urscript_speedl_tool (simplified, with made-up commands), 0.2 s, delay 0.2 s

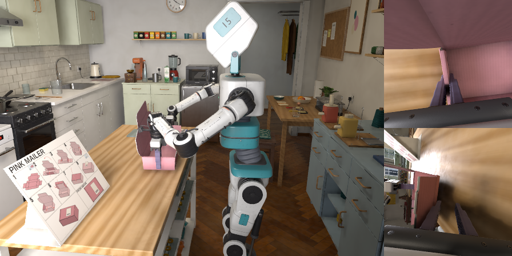R -143 599 1751, -6 58 -82, 5 82 57, 40. L -166 614 1443, 1 99 15, 7 -15 99, 9. Base. Camera 640, 0 28 96, 100 0 0

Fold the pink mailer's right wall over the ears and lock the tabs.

right: speedl(in_tool([0.001, -0.096, -0.015, 0.00, 0.00, 0.00]), a=5)
right: rq_move(175)
left: speedl(in_tool([0.000, 0.001, 0.003, 0.07, -0.01, 0.01]), a=5)
left: rq_move(238)
set_base([0.000, 0.000, 0.00])
